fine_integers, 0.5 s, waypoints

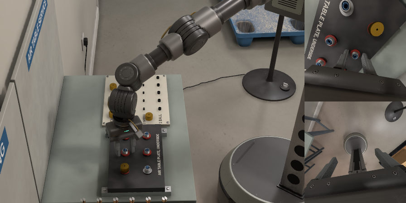R 310 -65 1236, 0 0 -100, 0 -100 0, 110. L 245 868 910, 0 0 -100, 52 85 0, 39. Camera -546 1775 2088, 47 -62 -63, -80 -60 1
30981,-6538,123627,-31415,25,0,11000,24482,86794,90971,8533,30222,21,3864

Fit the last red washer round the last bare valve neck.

30989,-6551,123625,-31413,41,0,11000,24540,86675,92316,8534,30216,26,4175
